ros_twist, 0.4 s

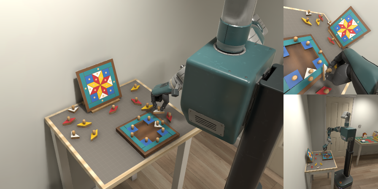R 359 -195 87, 1 0 -100, 97 23 1, 3, tips 15 33 124, 16 57 126, 7 45 65, -10 41 58, -21 42 52. Camera -163 673 923, 46 -65 -61, -80 -60 3

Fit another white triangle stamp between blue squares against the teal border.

twist: {linear: {x: -0.077, y: 0.125, z: 0.001}, angular: {x: 0.00, y: -0.01, z: 0.70}}
gripper: {position: 0.000}
thumb: {thumb_x: 0.000, thumb_y: 0.000, thumb_z: 0.000}
index: {index_x: 0.000, index_y: 0.000, index_z: 0.000}
middle: {middle_x: 0.000, middle_y: 0.000, middle_z: 0.000}
ring: {ring_x: 0.000, ring_y: 0.000, ring_z: 0.000}
little: {little_x: 0.000, little_y: 0.000, little_z: 0.000}
